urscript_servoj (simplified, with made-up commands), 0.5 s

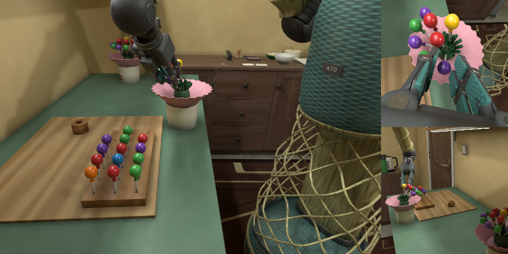R joints 137 10 22 102 -36 -88 0, 625 -216 193, -53 -44 -72, -61 79 -4, 30. Torso joints 614. Camera 917 392 380, -46 -76 -46, -86 51 2
servoj([2.3948, 0.1796, 0.3866, 1.7788, -0.6303, -1.5403, -0.0025])
rq_move(188)
set_torso([0.614])

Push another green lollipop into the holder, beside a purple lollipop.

servoj([2.3965, 0.2051, 0.4493, 1.7154, -0.6707, -1.4699, -0.0774])
